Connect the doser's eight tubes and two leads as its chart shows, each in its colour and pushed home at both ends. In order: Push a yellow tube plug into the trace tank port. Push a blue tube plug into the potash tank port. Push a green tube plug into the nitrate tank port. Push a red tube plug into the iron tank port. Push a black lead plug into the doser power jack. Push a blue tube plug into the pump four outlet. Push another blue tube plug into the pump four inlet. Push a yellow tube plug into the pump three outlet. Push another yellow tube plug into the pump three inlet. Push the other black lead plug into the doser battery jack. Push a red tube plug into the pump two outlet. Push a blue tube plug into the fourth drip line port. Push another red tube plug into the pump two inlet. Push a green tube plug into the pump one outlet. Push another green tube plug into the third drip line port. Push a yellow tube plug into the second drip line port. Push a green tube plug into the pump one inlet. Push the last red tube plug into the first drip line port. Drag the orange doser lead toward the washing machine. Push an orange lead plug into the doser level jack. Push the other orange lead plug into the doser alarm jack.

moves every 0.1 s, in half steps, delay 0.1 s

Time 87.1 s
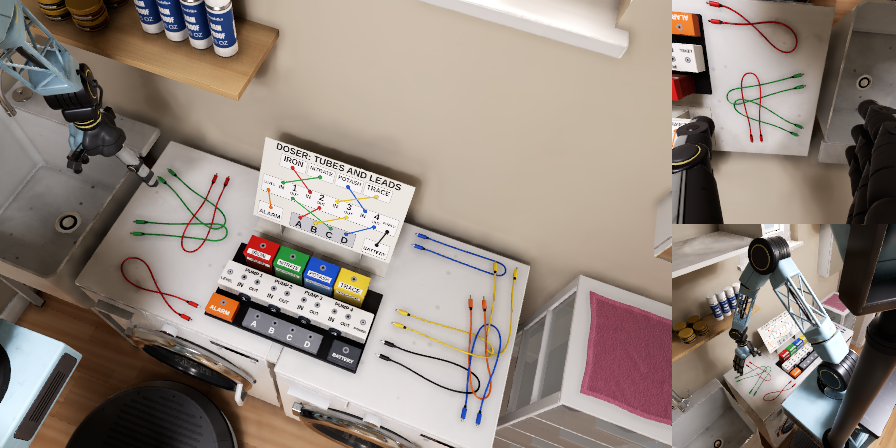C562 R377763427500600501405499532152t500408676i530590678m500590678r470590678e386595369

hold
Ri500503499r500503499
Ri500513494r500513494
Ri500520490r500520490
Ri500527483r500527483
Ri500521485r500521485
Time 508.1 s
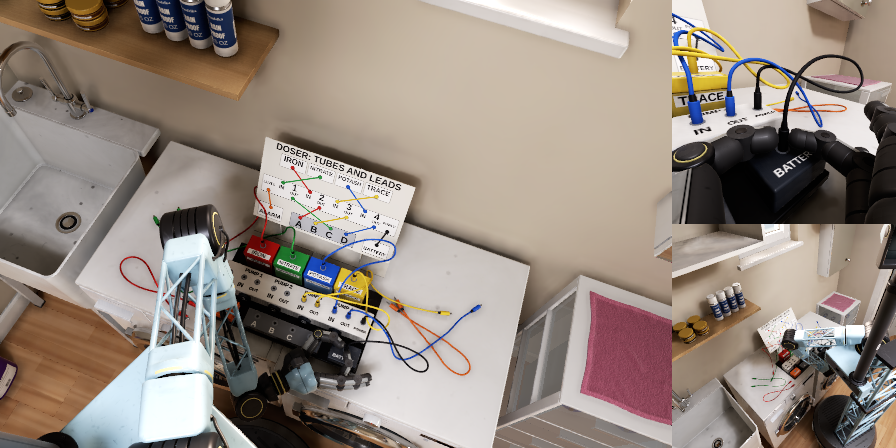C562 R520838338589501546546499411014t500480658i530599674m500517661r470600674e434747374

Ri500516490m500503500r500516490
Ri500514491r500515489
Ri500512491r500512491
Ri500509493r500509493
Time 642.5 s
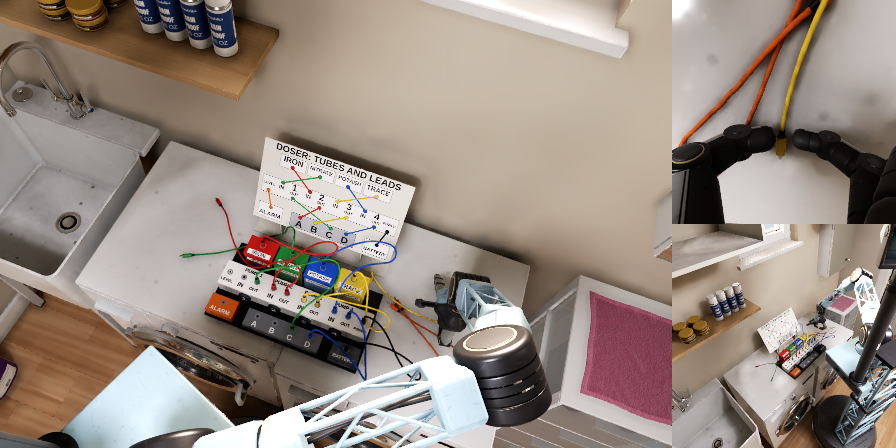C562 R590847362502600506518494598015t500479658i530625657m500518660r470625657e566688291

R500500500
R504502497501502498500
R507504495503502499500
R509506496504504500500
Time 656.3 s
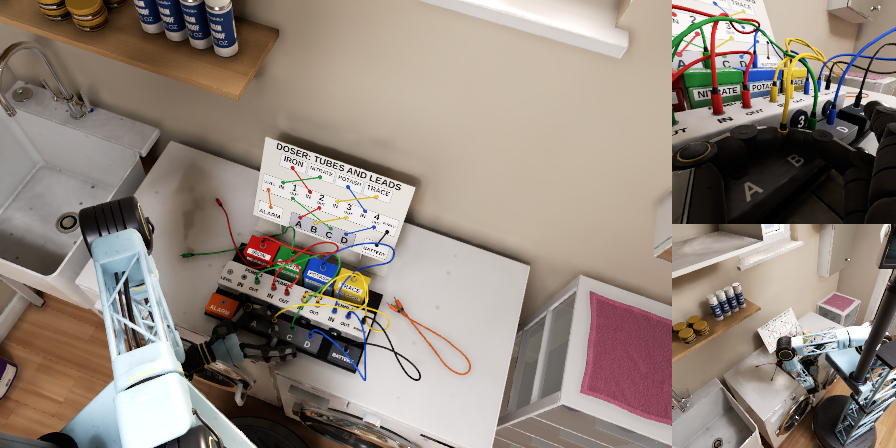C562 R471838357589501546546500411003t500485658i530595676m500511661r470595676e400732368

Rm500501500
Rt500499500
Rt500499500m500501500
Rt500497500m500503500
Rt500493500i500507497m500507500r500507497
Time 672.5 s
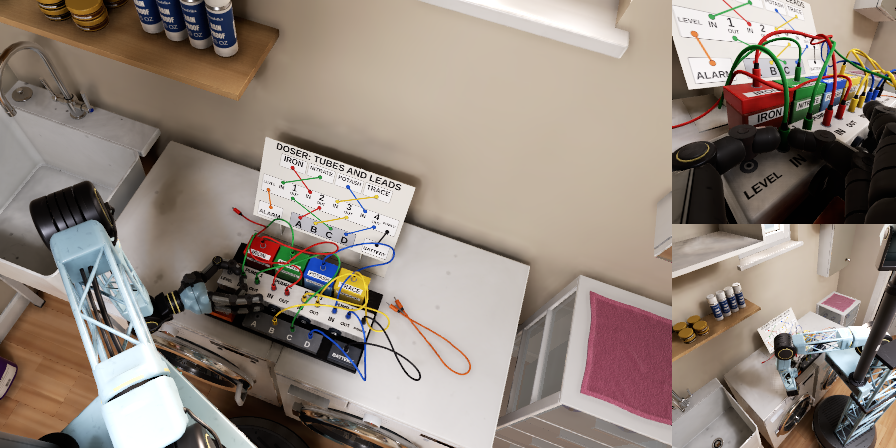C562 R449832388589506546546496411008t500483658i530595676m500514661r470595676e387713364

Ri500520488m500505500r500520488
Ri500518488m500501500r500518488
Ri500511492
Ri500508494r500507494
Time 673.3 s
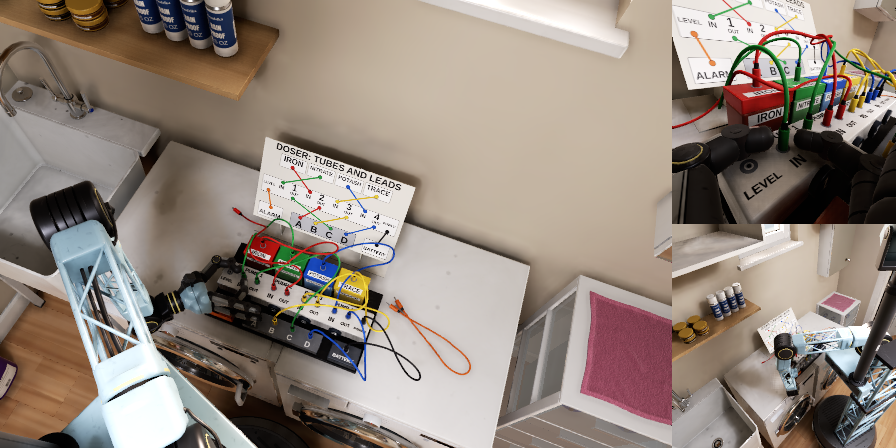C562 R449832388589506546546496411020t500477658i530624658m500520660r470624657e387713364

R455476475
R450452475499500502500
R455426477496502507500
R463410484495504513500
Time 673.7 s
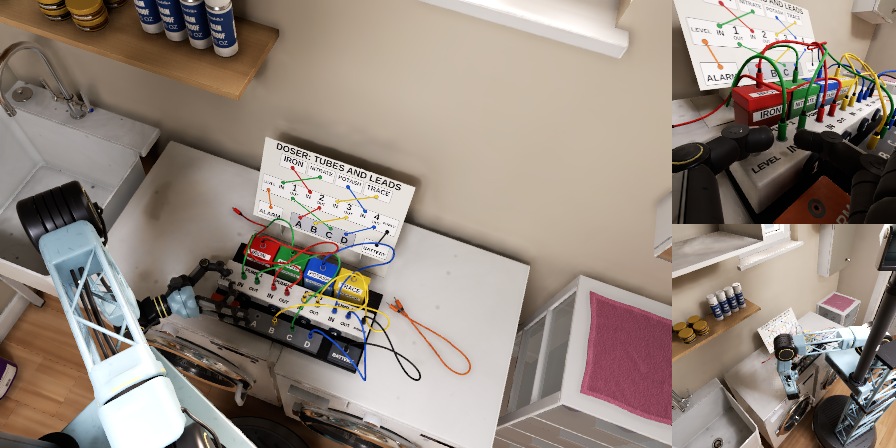C562 R439826383588508546547496412020t500477658i530625657m500520660r470624657e383703360

R459412507491506520500
R447428542487508527500
R436440570484508532500
R427446583484508537500t500502499i500498501m500496499r500499501
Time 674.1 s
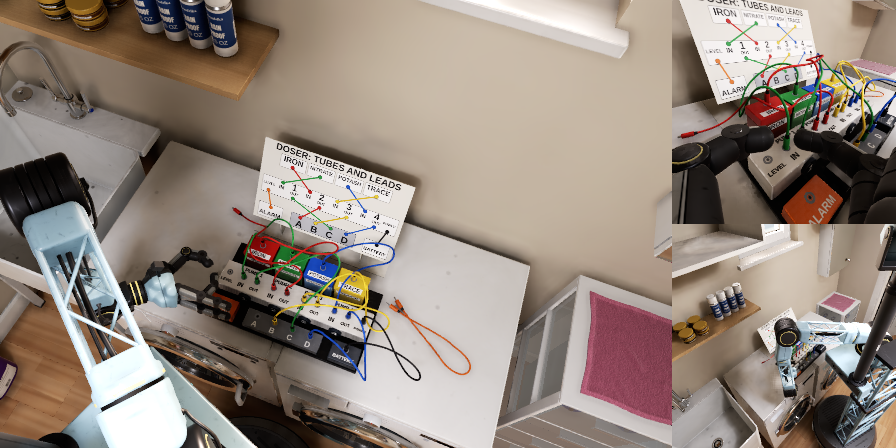C562 R429809387587525542544497410020t500477658i530625657m500520660r470624657e393676359

R422448587485508540500t500501500i500500499m500499500r500500499
R420448591487508541500t500501499i500501500m500498499r500500499
R420450591487508541500t500504499i500498502m500495498r500497502
R420450591487506541500t500499500i500501500m500499500r500501499
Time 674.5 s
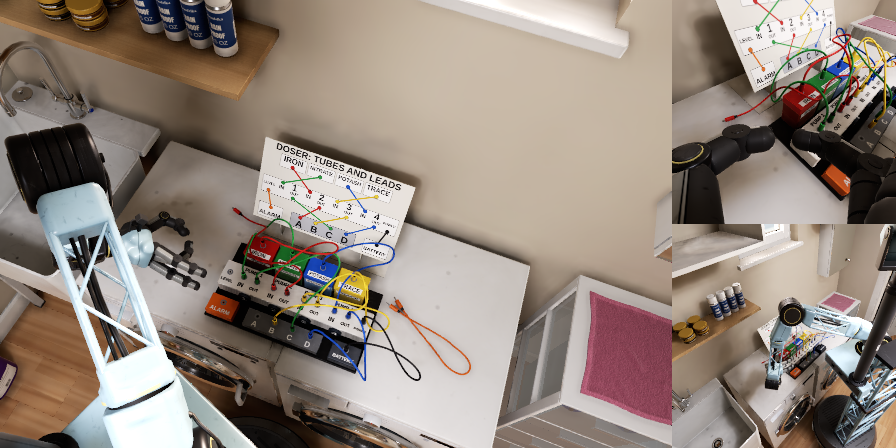C562 R414800402580549534540498408017t500478658i530624657m500518660r470623658e404662358

R423450590487506541500t500501501m500501501
R429454582489506537500
R441462570490504534500t500501500
R454472554492502527500
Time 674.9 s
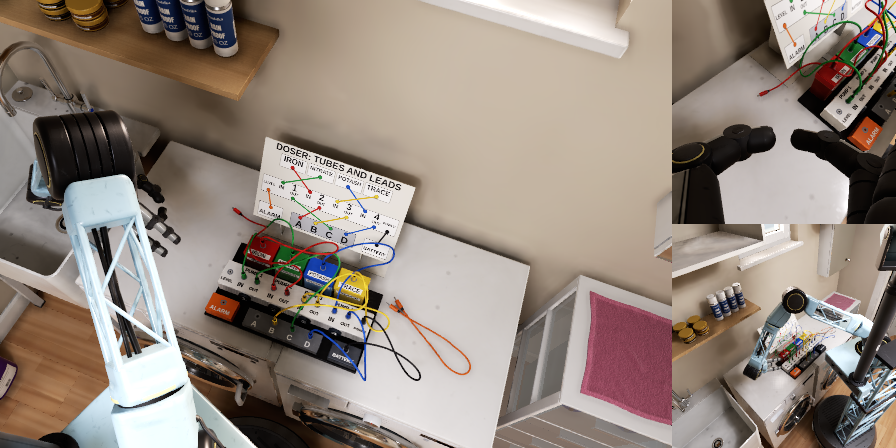C562 R398790420565572524535499406015t500479658i530625657m500517660r470624657e416655359

R469480540496502520500r500501500
R485492519
hold
hold
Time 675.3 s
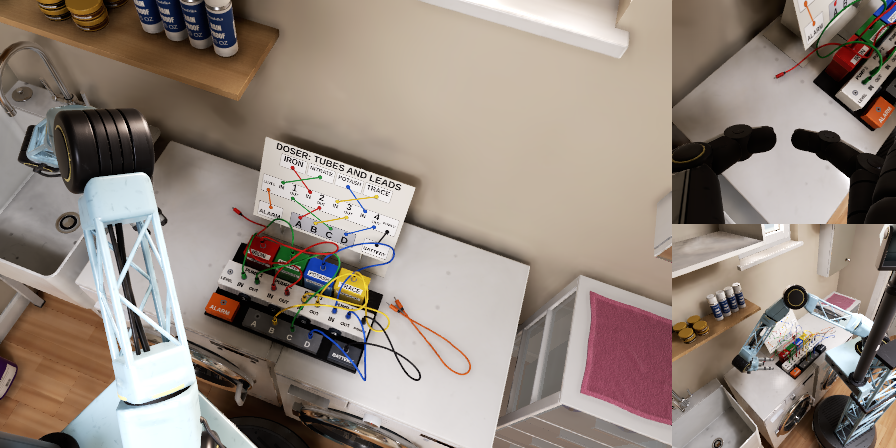C562 R390786428555581519533500406015t500480658i530625657m500518660r470626656e421655361

hold
R517514510498512503500
R533530518496526507500e516530520
R553546527494538510500
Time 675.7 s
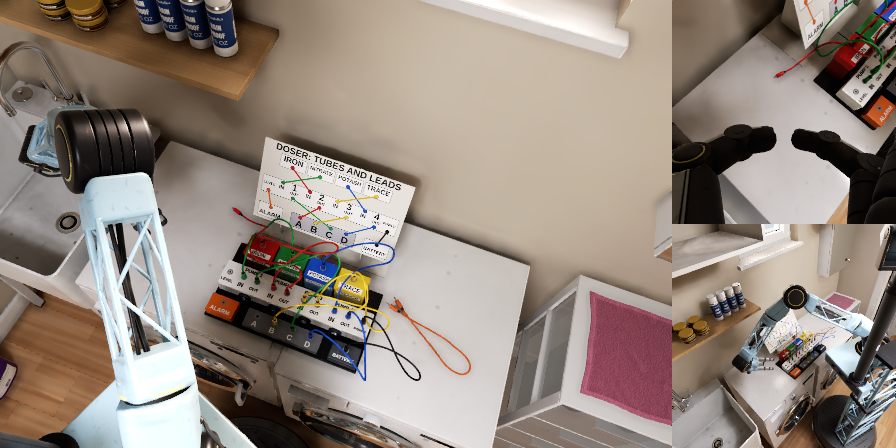C562 R391787428555582518531500405015t500480658i530625657m500518660r470625657e422656361

R562552532495544513500
R572560535497550517500
R575564537498554520500
R578566537498556520500
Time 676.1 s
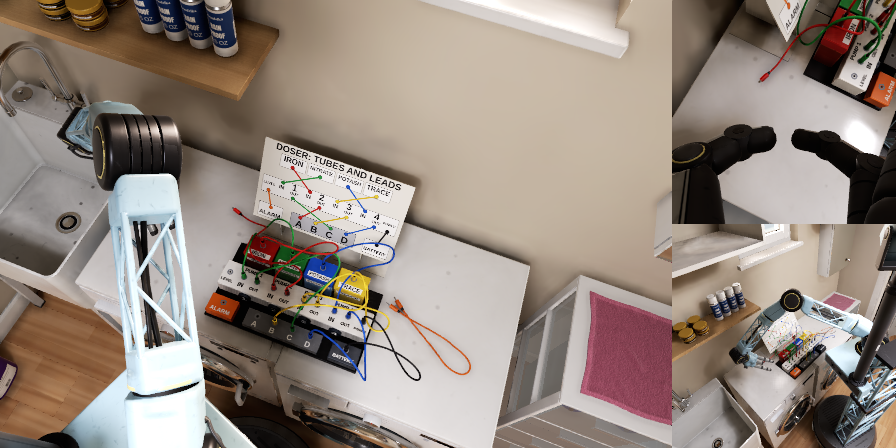C562 R403798434550587498500498400015t500480658i530625657m500518660r470625657e431667369

R578566537501556519500
R578566537504554518500
R577566534505554519500
R574570532508556518500
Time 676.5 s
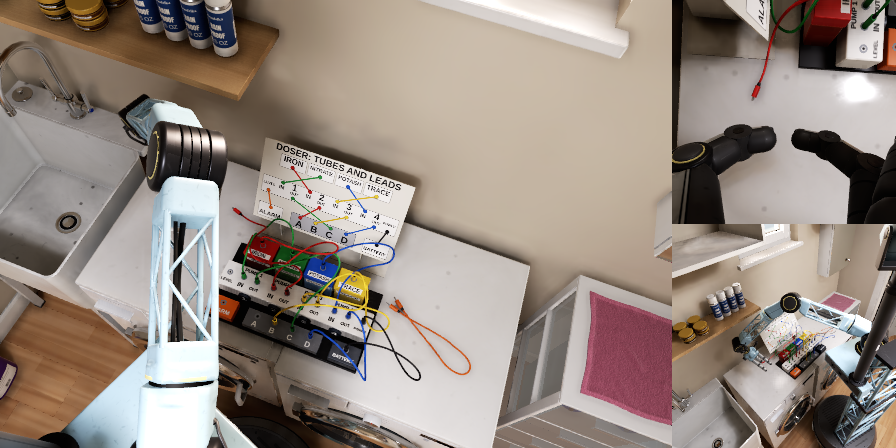C562 R419812442533592481460495408015t500480658i530625657m500518660r470625657e446681375

R566576530509556517500
R547586519512554516500
R533592507512552516500
R529584493511544513500e567546498
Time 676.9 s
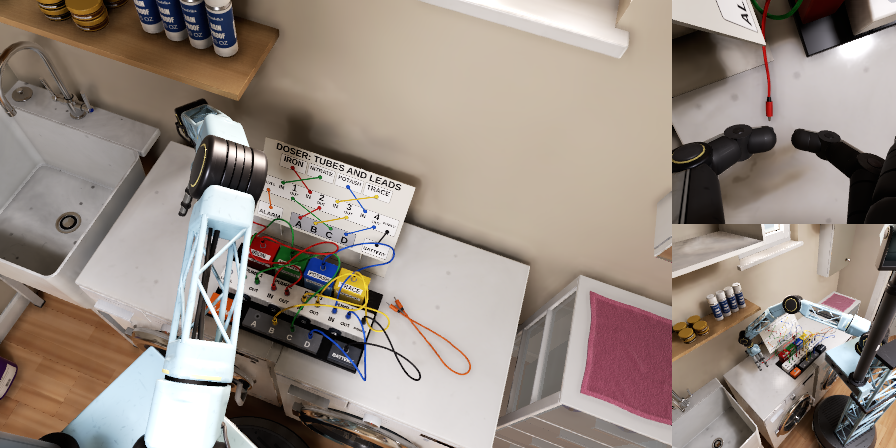C562 R432831448511597477424493435015t500480658i530625657m500518660r470625657e463698378

R535568487511534509500e562528496
R533550486507518504500
R525532489503506502500
R514518492
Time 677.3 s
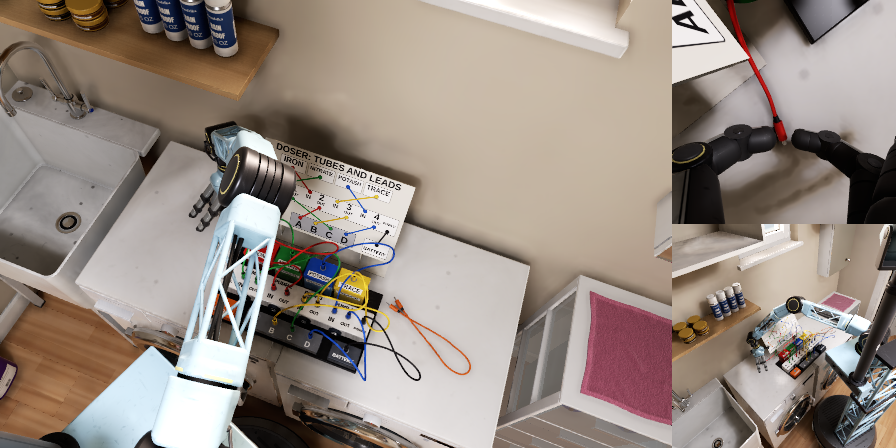C562 R438843446502598481413492452015t500480658i530625657m500518660r470625657e471702377

hold
R501500498
hold
hold
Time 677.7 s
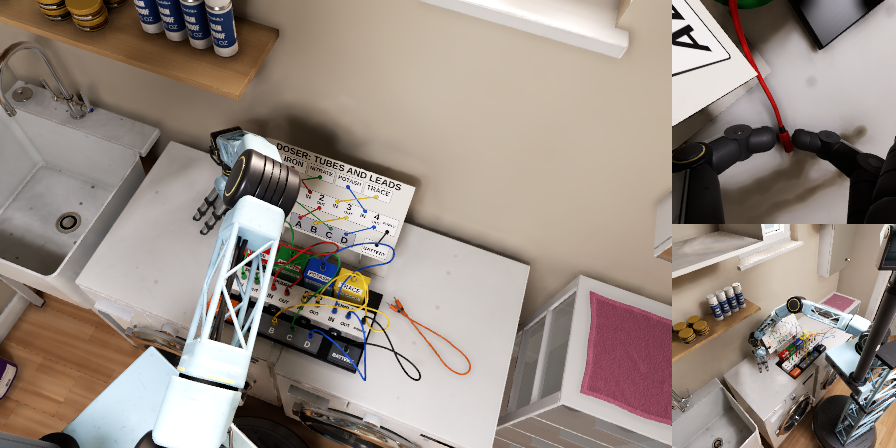C562 R440846445501598481413492452015t500480658i530625657m500518660r470625657e473703377

R498504499502498501500
R494508499503496502500
R493510501503496502500
R495508502503496502500
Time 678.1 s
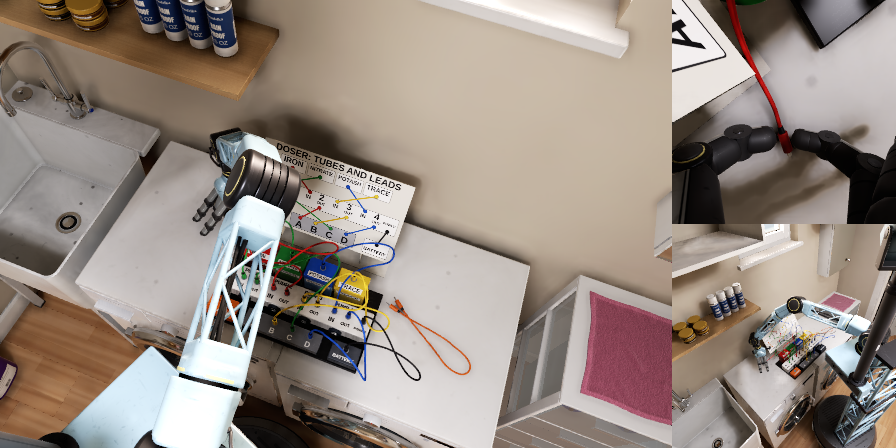C562 R439847445501598483414492450015t500480658i530625657m500518660r470625657e473704377

R495508502
R497506501
R496508503
R498506503
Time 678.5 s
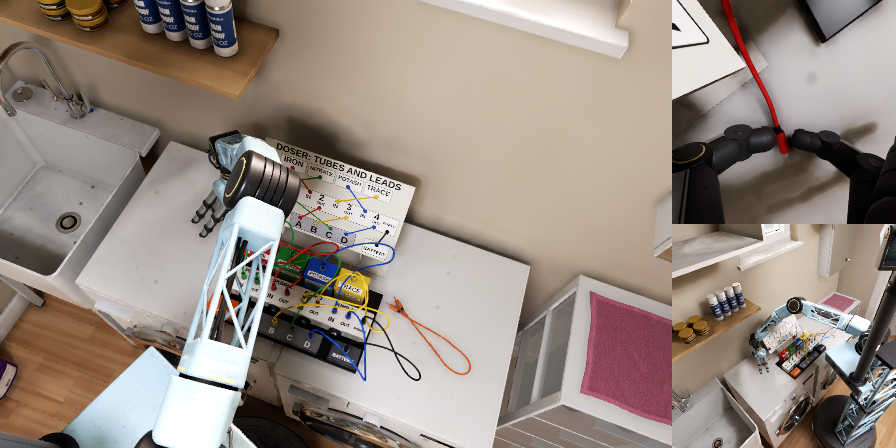C562 R438849446500599484414492449015t500480658i530625657m500518660r470625657e473705377

R498506503
R498506503
R497508501
R497508501
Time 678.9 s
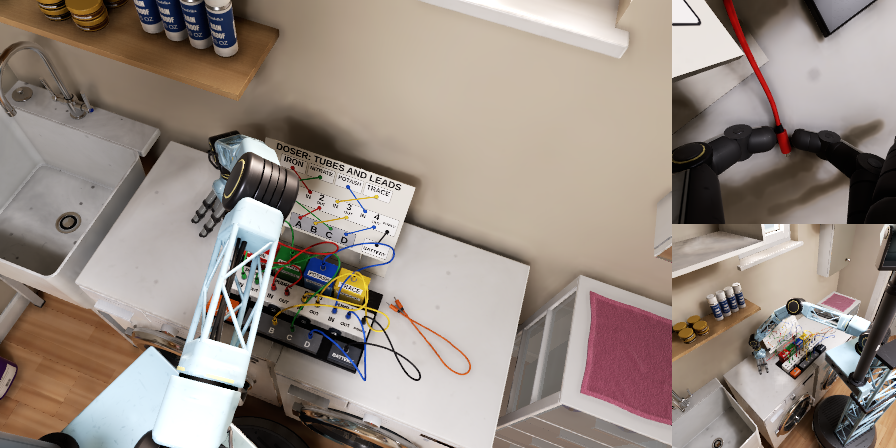C562 R438850447500599484414492449015t500480658i530625657m500518660r470625657e472706377

R501500498
Rt500499501
Rt500499501
hold
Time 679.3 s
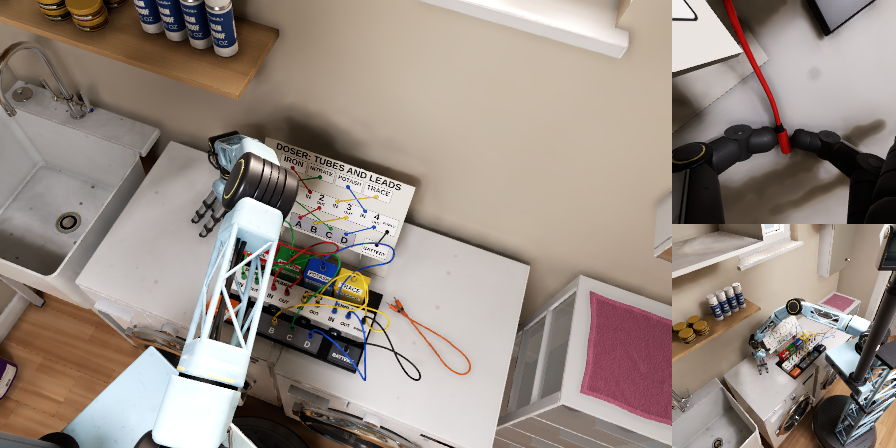C562 R438850447500599484414492449014t500480657i530625657m500518660r470625657e472706377

hold
hold
R499498497
Rt500501501m500498500
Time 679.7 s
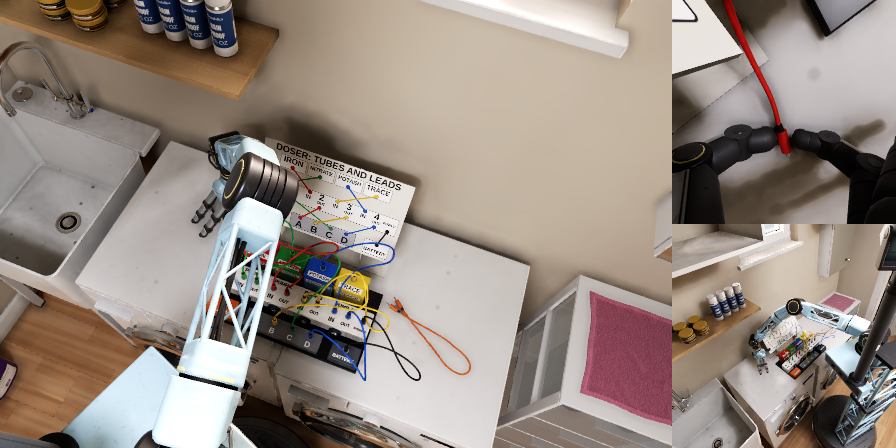C562 R438850446500599484414492449015t500480658i530625657m500518660r470625657e472706377

Rt500505500m500495500
hold
Rt500505500m500495500
Rt500501499m500496498
